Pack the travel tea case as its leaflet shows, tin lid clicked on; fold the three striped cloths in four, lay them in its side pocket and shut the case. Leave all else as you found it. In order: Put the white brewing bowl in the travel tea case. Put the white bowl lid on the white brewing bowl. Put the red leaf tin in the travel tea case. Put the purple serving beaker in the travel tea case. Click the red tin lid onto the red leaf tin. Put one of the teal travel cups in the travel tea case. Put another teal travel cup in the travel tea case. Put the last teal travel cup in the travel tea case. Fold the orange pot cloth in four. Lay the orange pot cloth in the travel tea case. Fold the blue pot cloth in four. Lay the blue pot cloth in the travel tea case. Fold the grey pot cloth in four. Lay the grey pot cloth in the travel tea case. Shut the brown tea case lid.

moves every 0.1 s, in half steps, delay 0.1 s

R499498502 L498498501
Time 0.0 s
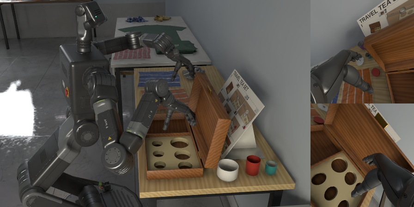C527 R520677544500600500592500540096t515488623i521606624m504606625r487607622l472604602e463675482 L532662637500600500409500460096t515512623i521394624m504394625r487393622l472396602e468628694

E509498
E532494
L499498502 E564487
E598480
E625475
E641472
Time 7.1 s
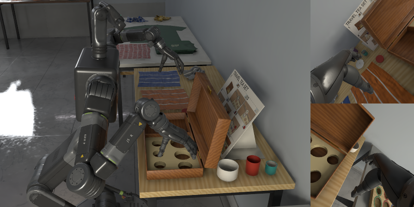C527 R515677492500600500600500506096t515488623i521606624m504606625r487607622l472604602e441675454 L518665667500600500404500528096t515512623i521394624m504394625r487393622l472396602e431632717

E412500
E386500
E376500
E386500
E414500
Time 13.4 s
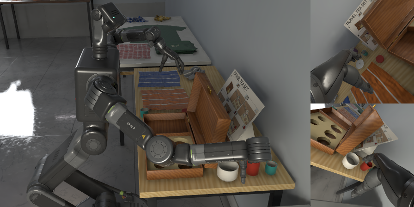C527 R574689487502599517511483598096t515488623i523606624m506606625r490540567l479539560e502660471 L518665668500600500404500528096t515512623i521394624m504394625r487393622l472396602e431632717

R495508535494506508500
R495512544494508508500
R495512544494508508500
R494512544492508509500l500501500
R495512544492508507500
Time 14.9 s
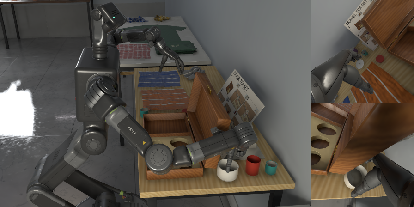C527 R570703513486599503528501596096t515488623i523606624m506606625r490540566l479539560e499672476 L518665668500600500404500528096t515512623i521394624m504394625r487393622l472396602e431632717

R494530500
R496520501
R496514501
hold
hold
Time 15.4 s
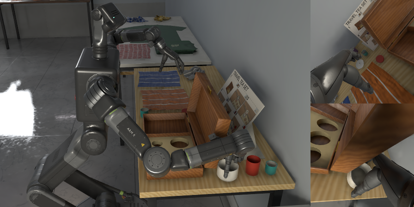C527 R569709514486599504528500596096t515488623i523606624m506606625r490540566l479539560e498674476 L518665668500600500404500528096t515512623i521394624m504394625r487393622l472396602e431632717

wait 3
R501498497t500505501i501491501m500494500
Rt500511501i501486501m500489500
R502498499t500511501i500486501m500488500
Rt500512500i500496500m500488500
Rt500503500m500495500
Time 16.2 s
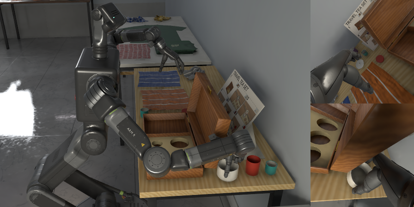C527 R569709513486599504528500596081t515498624i524592626m506595625r490540566l479539560e498674476 L518665668500600500404500528096t515512623i521394624m504394625r487393622l472396602e431632717

Rm501500500
Rt500512501i499493500m500495500r500501498l500500498
Rt500525500i499488500m500489499r500500497
Rt501533498i499485500m500484498r500500497l501500497
Rr500500497
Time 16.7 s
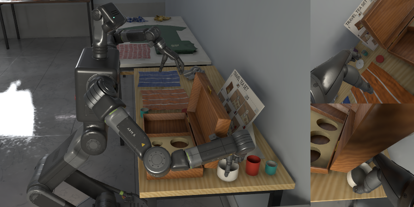C527 R569709513486599504528500596076t515501624i524591625m506593625r490540563l479539557e498674476 L518665668500600500404500528096t515512623i521394624m504394625r487393622l472396602e431632717

Rt502532498i499484500m500484498r500500497l501501497
R503492495r500500497
R508482487r500500497l500500498
R513470475r500501497l500500498
R513464458
R513460443r500501497l500501498
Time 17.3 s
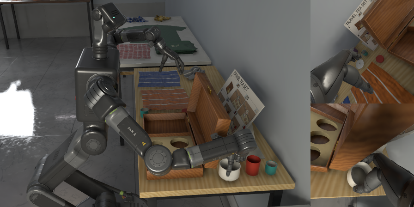C527 R571705510486599504528500596076t515501624i524591625m506593625r490540559l479540554e500671476 L518665668500600500404500528096t515512623i521394624m504394625r487393622l472396602e431632717

R510460434
R504464436
R498466437t503532498r500501499l500501498
R491470446
R481472454500502500500
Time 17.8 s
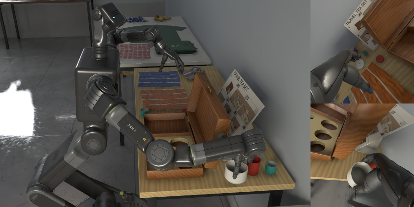C527 R572697495486599504528500596076t515501624i524591625m506593625r490541557l478541551e501664472 L518665668500600500404500528096t515512623i521394624m504394625r487393622l472396602e431632717

R467478463500504500500r499502499
R453482471500506500500
R441484481499508498500
R432486491500508500500
R427488495500508500500
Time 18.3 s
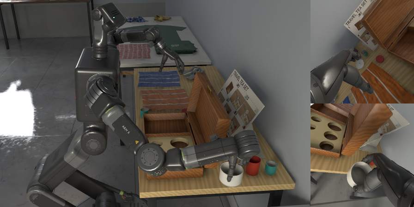C527 R562692487487599504533500595076t515501624i524591625m506593625r490543556l478542551e489665462 L518665668500600500404500528096t515512623i521394624m504394625r487393622l472396602e431632717

R425490495500508500500
R427490495500510500500e417484452
R427490495501510502500
R428490498501508502500
R432492504502508499500
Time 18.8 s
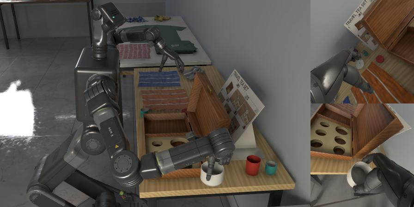C527 R544690486487599505540500592076t515501624i524591625m506593625r490543556l478542551e468662451 L518665667500600500404500528096t515512623i521394624m504394625r487393622l472396602e431631717

R439492514502508499500
R449492523500508500500
R459494537501506502500
R472498549501506502500
R480500561501506502500
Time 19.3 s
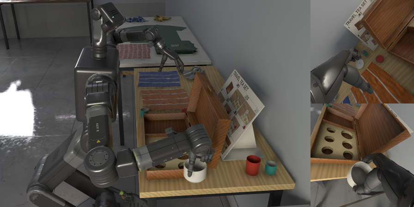C527 R530689491488599506546500589076t516501624i524591625m506593625r490543556l478542551e455655446 L518665667500600500404500528096t515512623i521394624m504394625r487393622l472396602e431631717

R488500567500506500500e502498499
R492500572500506500500
R493500574500508500500
R493502574502508499500
R493502574502506499500
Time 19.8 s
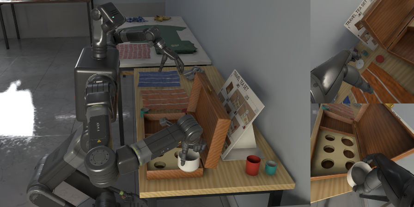C527 R527689509488599507551500586076t516501624i524591625m506593625r490543556l478542551e458656447 L518665668500600500404500528096t515512623i521394624m504394625r487393622l472396602e431631717

R493502574502506499500
R493500574500506500500
R490500573500506500500
R491500575500506500500
R492500572500506500500
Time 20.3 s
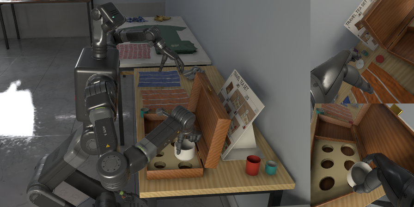C527 R525690527489599507555500583076t516501624i524591625m506593625r490543556l478542551e467665452 L518665668500600500404500528096t515512623i521394624m504394625r487393622l472396602e431631717

R493500574502506499500
R493500574502506499500
R492502572500508500500
R492502572500508500500
R494504571500506500500
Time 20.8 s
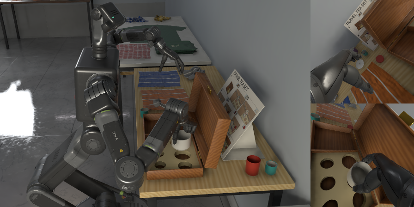C527 R523691546489599508560500580076t516501624i524591625m506593625r490543556l478542551e479676463 L518665668500600500404500528096t515512623i521394624m504394625r487393622l472396602e431631717

R498508572500504500500
R504512570
R509520560
R509528541
R506532523
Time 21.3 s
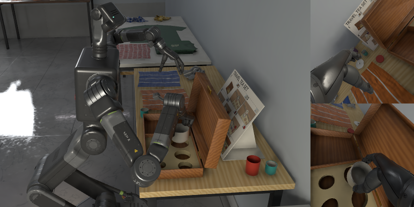C527 R524694563489599508562500578076t516501624i524591625m506593625r490543556l478542551e489684476 L518665668500600500404500528096t515512623i521394624m504394625r487393622l472396602e431631717

R503528508502500499500
R500518500
R499508496
hold
hold
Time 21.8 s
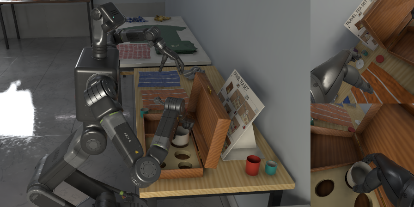C527 R524700565489599509562500578076t516501624i524591625m506593625r490543556l478542551e487686476 L518665668500600500404500528096t515512623i521394624m504394625r487393622l472396602e431631717

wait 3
R501498497
hold
hold
R501500497
R501504497
R501506497
R501508497
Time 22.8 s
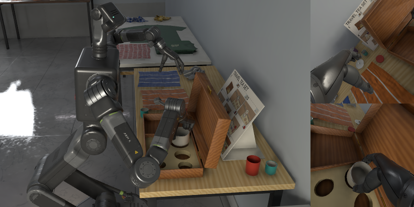C527 R524701565489599509562500578076t516501624i524591625m506593625r490543556l478542551e486686476 L518665668500600500404500528096t515512623i521394624m504394625r487393622l472396602e431631717

R501508497
R501508497
R501506497
R499506498
R500506500
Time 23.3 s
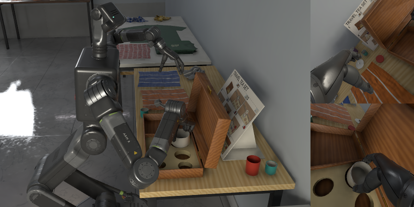C527 R525703564489599509562500578076t516501624i524591625m506593625r490543556l478542551e485686476 L518665668500600500404500528096t515512623i521394624m504394625r487393622l472396602e431631717

R500508500t501531498
R500508500
R499508498
R501508497
R501508497
